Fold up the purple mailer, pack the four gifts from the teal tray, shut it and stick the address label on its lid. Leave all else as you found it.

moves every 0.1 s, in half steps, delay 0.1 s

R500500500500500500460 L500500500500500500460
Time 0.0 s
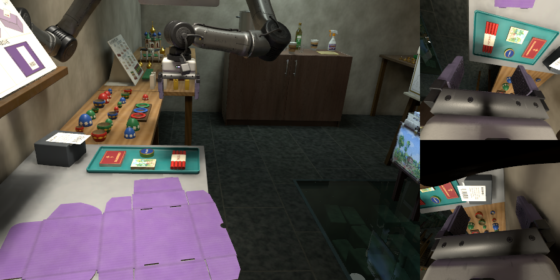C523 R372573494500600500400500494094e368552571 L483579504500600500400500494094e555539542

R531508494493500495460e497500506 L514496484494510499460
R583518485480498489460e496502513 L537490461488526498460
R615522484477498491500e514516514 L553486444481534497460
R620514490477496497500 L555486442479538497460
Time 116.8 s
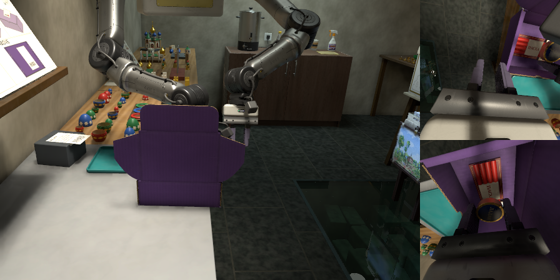C523 R494614461500600500501500400048e431554512 L528604474500594466400500499026e579530545

R500558502
R500550500
R500540500
R500528500498500500511
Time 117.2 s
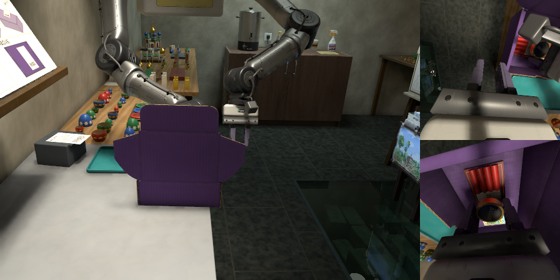C523 R494625461500600501501501400048e437554514 L528604474500594466400500499026e579530546

R500514500
hold
hold
hold
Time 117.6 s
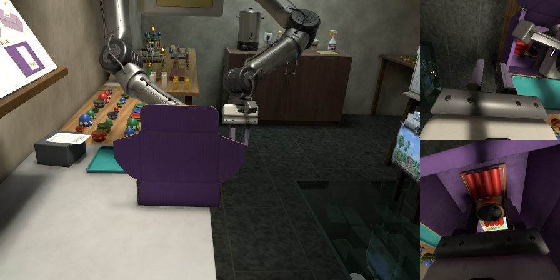C523 R494629461499600500501500400057e439554515 L528604474500594466400500499026e579530545

hold
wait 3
Re508510513
Re515516522
Re517516524
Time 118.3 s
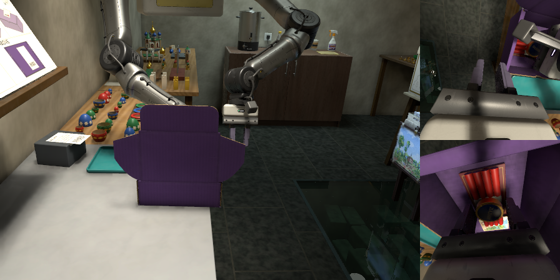C523 R493629461500600500501500400059e439555516 L528604474500594466400500499026e579530546

Re519512522
R500500500500500500500e517510520
Re512508513
hold
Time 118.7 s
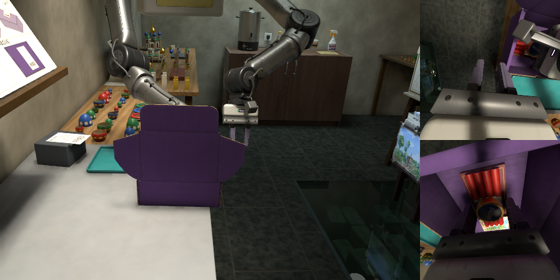C523 R494629461500600500501500400059e443558520 L528604474500594466400500499026e579529545

hold
R500500498
hold
R500498500
R500464500
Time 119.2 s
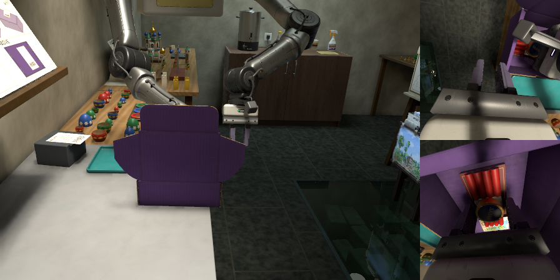C523 R494629461500600500501500400059e443558521 L528604474500594466400500499026e579530545

R498424500500500500460
R485412506498500498460
R468420515498500498460
R443438528496500499460
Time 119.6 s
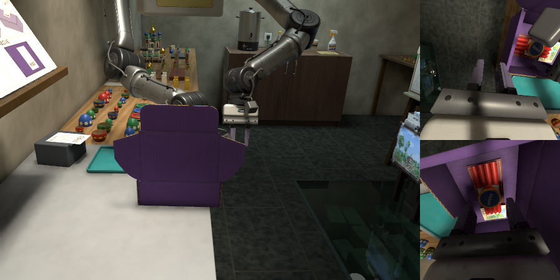C523 R493616461500600499501499400057e437561522 L528604474500594466400500499026e579530546

R422454537492500497460
R410468537491510495461
R409474527495522495500 L496502501
R414480508499542494500 L472518490e470508486
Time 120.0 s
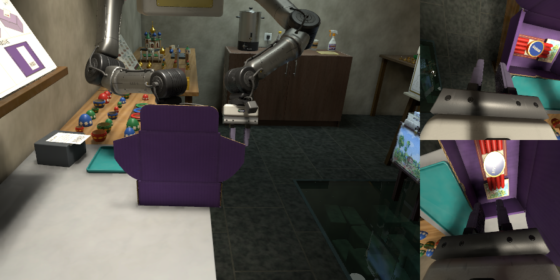C523 R478605468503600493498493400021e419567529 L528604474500594466400500499026e579530545

R418488489503562492500 L439540480500500500497e432522475
R420494477507578491500e490512530 L429556480e418532477
R421498468509588491500e505512522 L445562485
R429500465509592489500 L475566493
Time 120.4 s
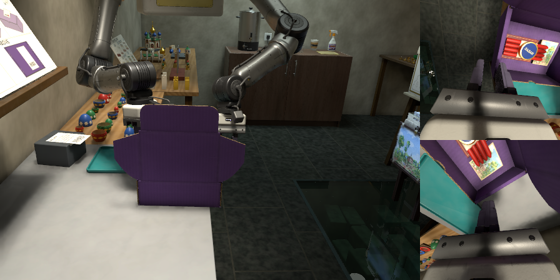C523 R459602467506600493456496410000e411570536 L518611471500594466400500499026e568534542

R428500463509592491500 L494568499
R437498452511586492500 L498548500500500500477
R453498436513580492500
R475498419516566496500
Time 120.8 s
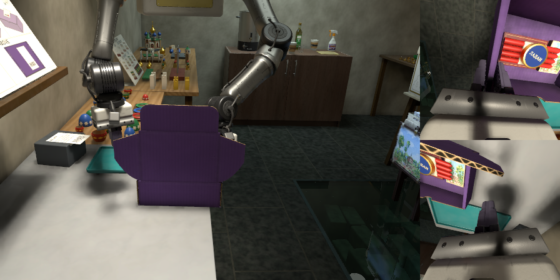C523 R444602459509599495410506457000e414570537 L514625470500594466400500499015e557541542

R490498413520552499500
R499498419521532503500
R503498433521514507500 L500500500
R513498460515502508500
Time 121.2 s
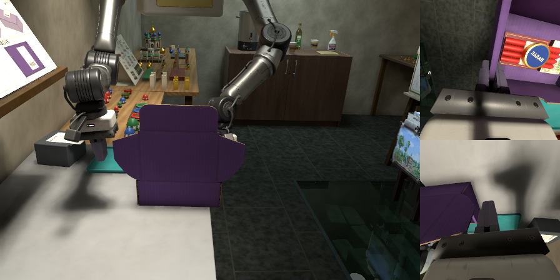C523 R441602441510599506401511497000e422560519 L514625470500594466400500499009e557541542

R522498485509500505500
R520500501
R510500501
L500498500
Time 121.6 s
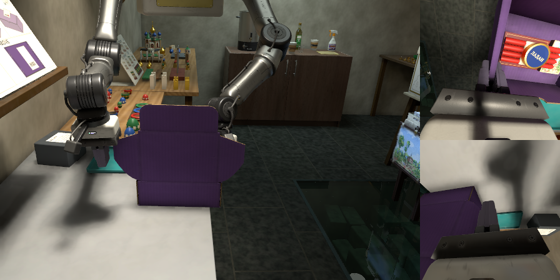C523 R444601436507599514400507500000e427552510 L514625470500594466400500499009e557541542

hold
hold
hold
R512500511498498500500
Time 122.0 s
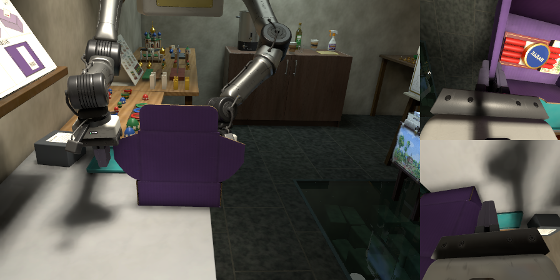C523 R444601436507599514400507499000e427552510 L514625470500594466400500499009e557541542

R523500523496498501500
R519502538494500501500
R506502546490502499500
R499502551484502498500
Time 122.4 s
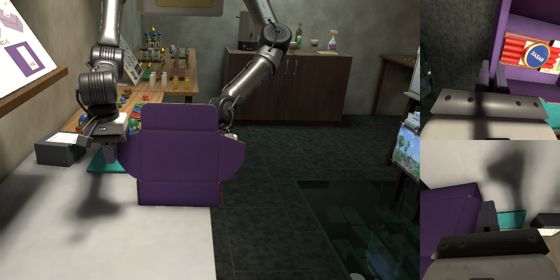C523 R448601442507599510400507499000e427557515 L515625470500594466400500499009e557541542

R501502552477502495500
R509502549471502494500
R516500542467502492500
R527498535465504493500
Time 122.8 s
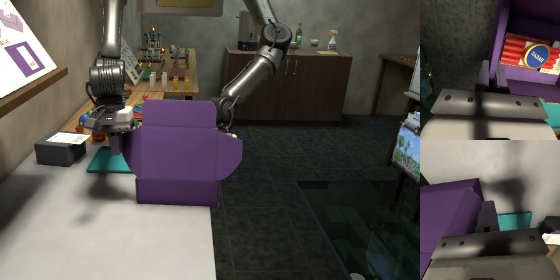C523 R449602452510599491400510499000e424569532 L514625470500594466400500501009e558541542

R538498527467504492500
R549496520475504495500
R554494509482502498500
R554492495488500504500
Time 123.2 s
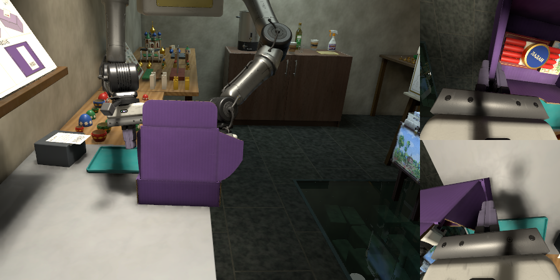C523 R457601458513594469401514499000e425575547 L514625470500594466400500500009e558541542

R550492485493500509500
R549492477495502511500
R551494475495500509500
R547496471497498508500
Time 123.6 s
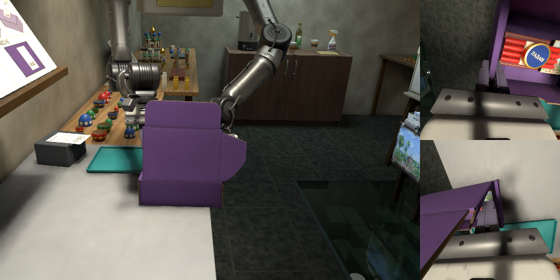C523 R468599454507593464400508500000e432574545 L515625470501594466400500498009e557541542

R540500464499498508500
R534504457499500508500 L494498499498504500500
R530506457499500506500
R517502474
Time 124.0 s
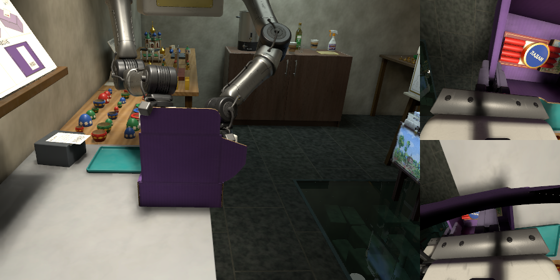C523 R476600447502593462400501499000e439570537 L515625470501594467400500497009e557541542

R503500494500500502500
R491500521
R482502543 L500500502
R475502554
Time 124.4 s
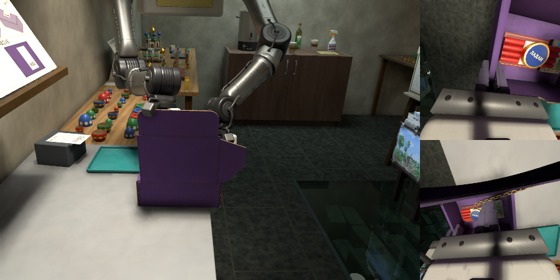C523 R476599447500593462400500499000e440568536 L514625470501594466400500498009e557541542

R473502554500500500526
R471502556
R470500559
R468500563
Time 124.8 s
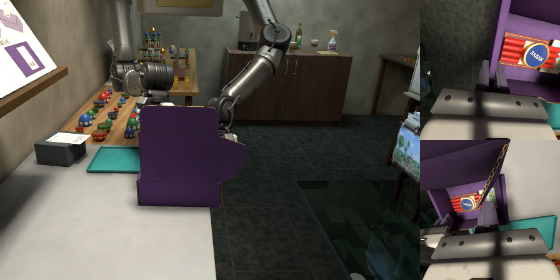C523 R470600460501593462400500499000e435574547 L514625470500594466400500499009e557541542

R466506561
R466528547504500501500
R469546526508500501500
R481534511
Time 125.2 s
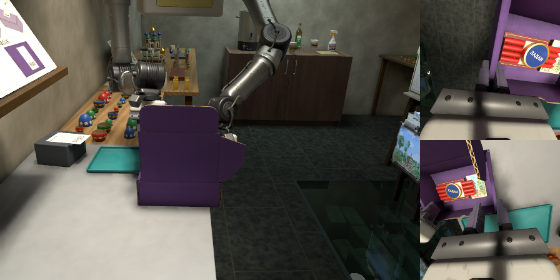C523 R463604471500593464400500499026e428578558 L514625470500594466400500499009e557541542

hold
hold
hold
Re483498490
Re452494472
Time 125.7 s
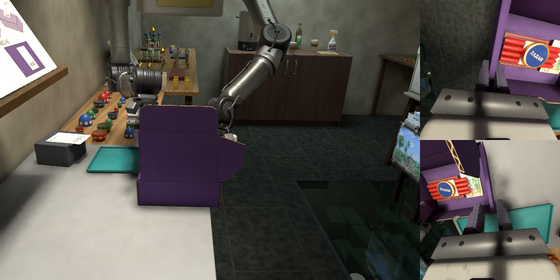C523 R462606472500594466400500499026e427578560 L514625470500594466400500499009e557541542

R500500498e430490459
Re425486452
Re428480449
Re432474449
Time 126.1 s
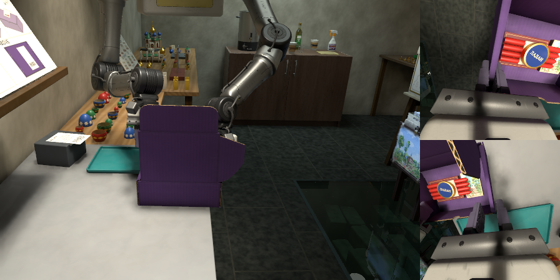C523 R462606472500594465400500499026e414576552 L514625470500594466400500499009e557541542

Re438470446
Re442466445
Re448462445
Re454460444
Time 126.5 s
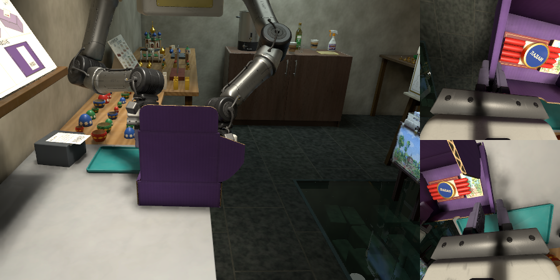C523 R462606472500594465400500499026e400570541 L514625470500594466400500499009e557541542

Re460460447
R500500500e475472465
R500500500
hold
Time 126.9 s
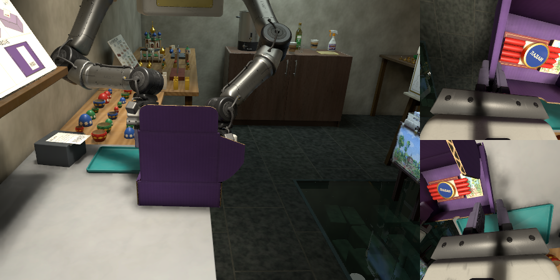C523 R462606472500594465400500499026e392562531 L514625470500594466400500499009e557541542

hold
hold
hold
R500498500e498504498 L500498500e506500497
Re497512496 Le514504496
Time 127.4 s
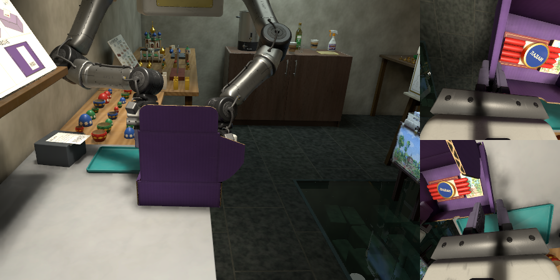C523 R462606472500594466400500499026e392562531 L514625470500594466400500499009e557541542

Re497522494 Le518512496
Re497526492 Le520516497
Re497524492 Le518516498
R500500500e497520492 Le514514496
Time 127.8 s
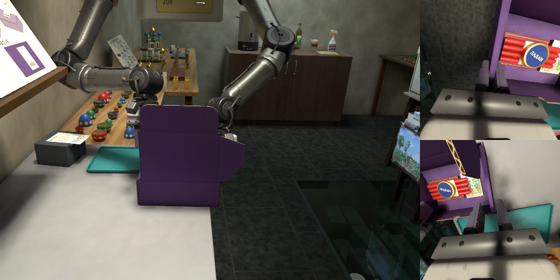C523 R462606472500594466400500499026e392566530 L514625470500594466400500499009e560543542

Re497514496 L500500498
hold
hold
L500500500
hold
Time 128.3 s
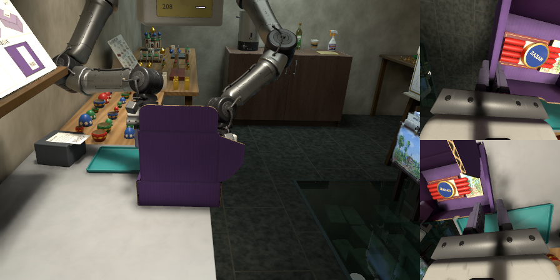C523 R462606472500594466400500499026e391569529 L514625470500594466400500499009e562545541

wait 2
R502500498 L502500500 B500500499
R506500497500498500500 L506500501500498500500 B500500497
R510500499 L510500503 B500500495
R514500500500496500500 L515498504500496500500 B500500493
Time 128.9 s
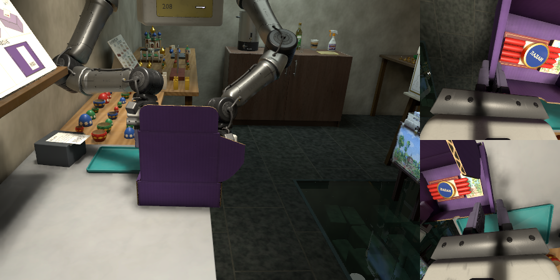C523 R462606472500594466400500499026e391569529 L514625470500594466400500499009e562545541

R518500500 L517498506 B500500491
R520500497500496500500 L521500505500496500500 B500500489
R524500497500494500500 L523500507498494500500 B500500488
R526500498500494500500 L525500509500494500500 B500500486
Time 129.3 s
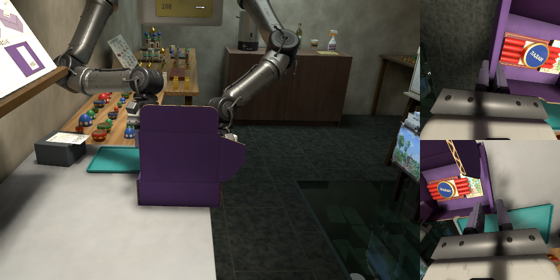C523 R462606472500594466400500499026e392569530 L515625470500594466400500499009e564545540

R530500498500494500500 L529498508500494500500 B500500484
R532500498500494500500 L534498510500494500500 B500500483
R534500497500492500500 L536500511500492500500 B500500482
R536500497500492500500 L538500511500492500500e530494510 B500500481
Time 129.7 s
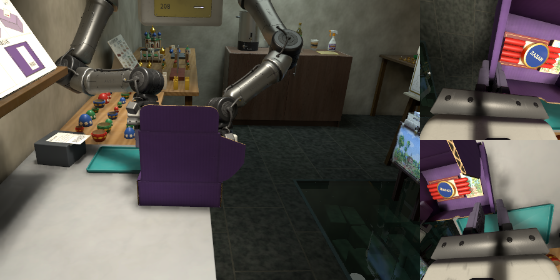C523 R462606472500594466400500499026e394570532 L515625470500594466400500499009e566545538

R540500497500492500500 L538500513500492500500e532492510 B500500479
R542500496500492500500 L542498512500492498500 B500500478
R542500496500490500500 L542498514500490500500 B500500477
R544500496500490500500 L544500514500490500500 B500500477
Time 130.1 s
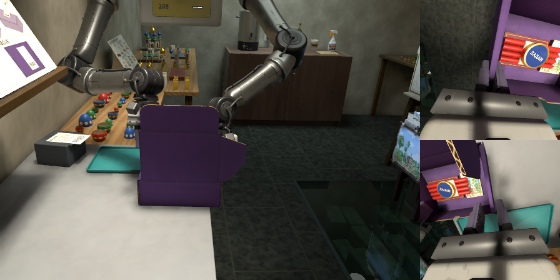C523 R462607472500594466400500499026e395570534 L515625470500594466400500499009e569544535

R546500498500490500500 L544500514500490500500 B500500476
R546500498500490500500 L546500514500490500500 B500500476
R544500496500490500500 L544500514500490500500 B500500476
R546500496500490498500 L546500514500490500500e534492513 B500500476
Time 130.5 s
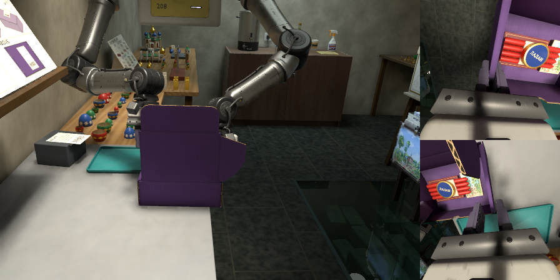C523 R462607472500594466400499498026e397571537 L515625470500594466400500498009e571544532

R546500496500490500500 L546498514500490500500 B500500476
R544498498500490500500 L544498514500492498500 B500500476
R542500498500492500500 L542498514500492500500 B500500477
R542500498500492500500 L542500514500490500500 B500500477
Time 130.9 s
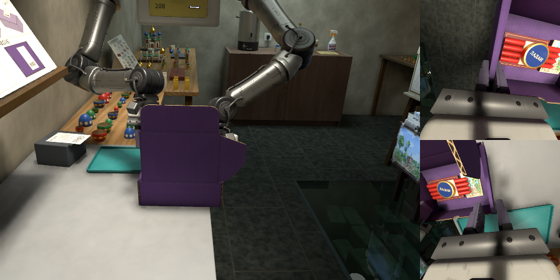C523 R462606472501594466400500498026e400570539 L515625470501594466400500499009e573543528

R542500496500492500500e524494485 L542500512498490500500 B500500478
R540498497500492500500 L540500511500492500500 B500500479
R536500497500492500500 L538500511500492500500 B500500480
R536500497500492500500 L534500512500492500500 B500500481
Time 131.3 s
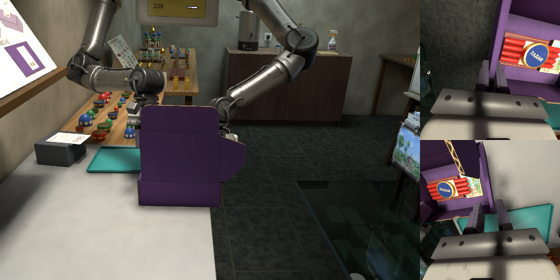C523 R462606472500594466400500499026e401569541 L515625470500594466400500499009e575542525

R532500498500492500500 L532500510500494500500 B500500483
R530500498500494500500 L529498508500494500500e521490507 B500500484
R526500498500494500500 L527498508500494500500 B500500486
R522500497500494500500 L523498507500496500500 B500500487
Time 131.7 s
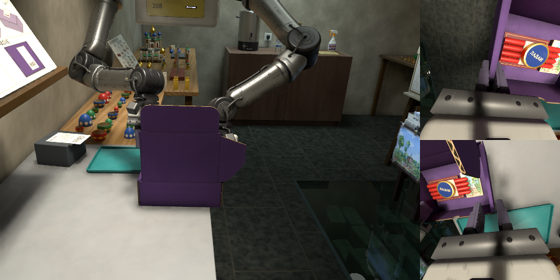C523 R462606472500594466400500499026e403569543 L515625470501594466400500498009e576541522

R520500497 L521500507500496500500 B500500489
R518500500500496500500 L517500506500496500500 B500500491
R514500500 L513500504 B500500493
R510500499 L508500503500498500500 B500500495
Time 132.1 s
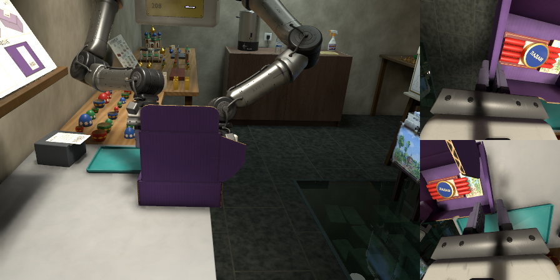C523 R462606472500594466400500498026e404568544 L515625470500594466400500499009e577540520

L506500501 B500500497
R502500500
hold
hold
hold
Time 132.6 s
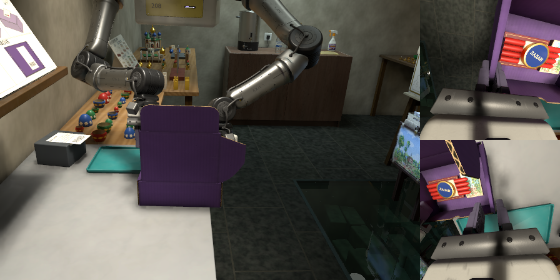C523 R462607472500594466400500499026e404568545 L515625470500594466400500499009e577540520

R501526490500500500497 L500500500
R499552480500500498497
R500560486
R499554496 L500500500500500500517
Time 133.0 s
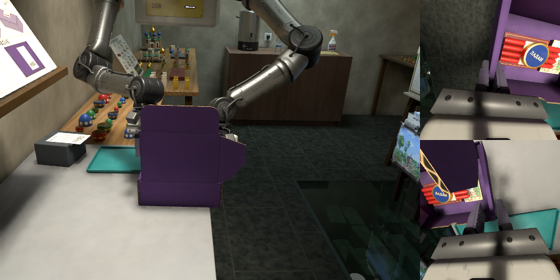C523 R462614469501594466400500499026e406568545 L515625470500594466400500499009e577540520

R500552500
R498548500
R500530500
hold
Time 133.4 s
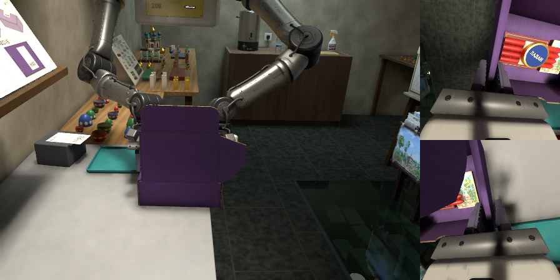C523 R462624469501594466400500499023e409570546 L515625470500594466400500499022e577540520

hold
R500498500500500500477
hold
hold
hold
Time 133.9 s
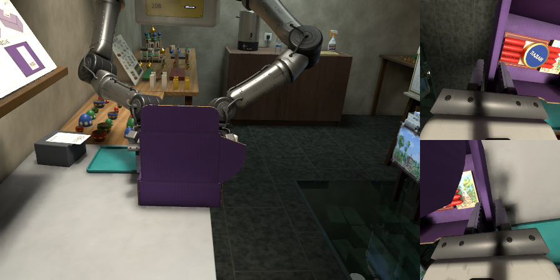C523 R462625469501594466400500499022e409570546 L515625470500594466400500499026e577540520

hold
hold
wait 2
L500494500
L500462498
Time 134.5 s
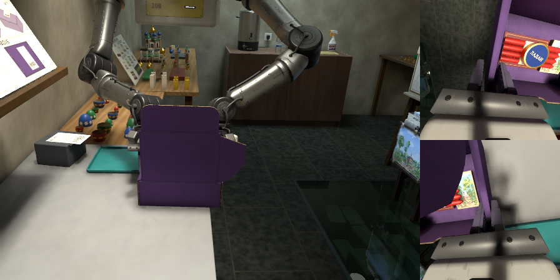C523 R462625469501594466400500499009e409570546 L515625470500594466400500499026e577540520

L503430494502500500474
L514418486508502501500
L530422480514502502500
L545426474523500503500e529444492
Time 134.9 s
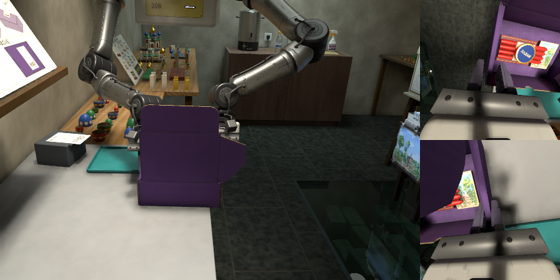C523 R462625469501594466400500499009e409570546 L516613469500595468400500499026e581534519

L558428468529500504500e527440492
L564430463533502506500
L561434461533502506500
L550444453529500504500
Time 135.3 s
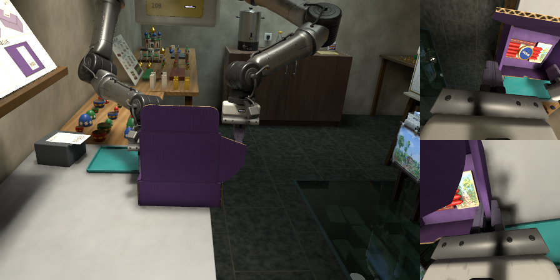C523 R462625469501594466400500499009e409570546 L528597462497599488400497500000e587522518

L540456440525500503500
L522472422521502503500
L506484410516502502500
L481492418512500500500
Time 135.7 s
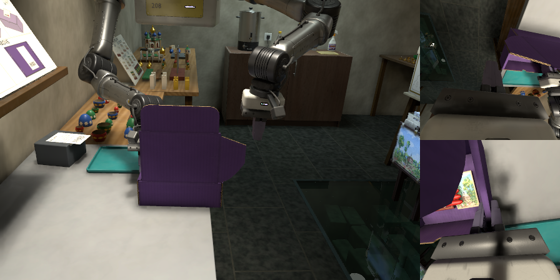C523 R462625469501594466400500499009e409570546 L537587449494600507400494499000e581518512

L463498436508500499500
L469500464
hold
hold
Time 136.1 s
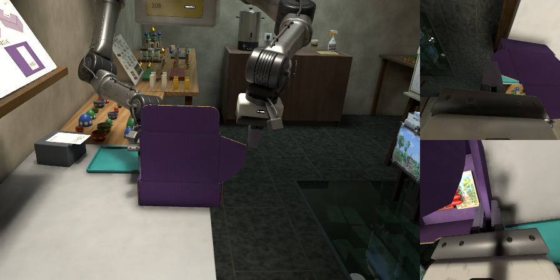C523 R462625469501594466400500499009e410570546 L531586435493599514400493499000e562519503

hold
hold
hold
L496534501
